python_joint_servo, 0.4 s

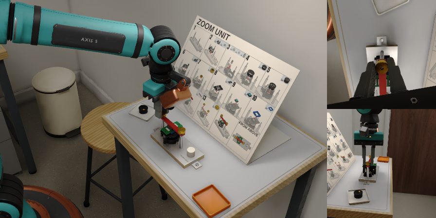R joints 30 -5 112 0 73 57, 521 -260 92, -1 1 -100, 100 6 -1, 21. Camera -96 -921 814, 54 57 -62, 72 -69 -1
arm.servo_j([0.517, -0.086, 1.959, 0.006, 1.279, 0.992])
arm.gripper.move(0.021)

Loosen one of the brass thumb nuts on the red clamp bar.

arm.servo_j([0.516, -0.085, 1.958, 0.001, 1.267, -0.088])
arm.gripper.move(0.000)
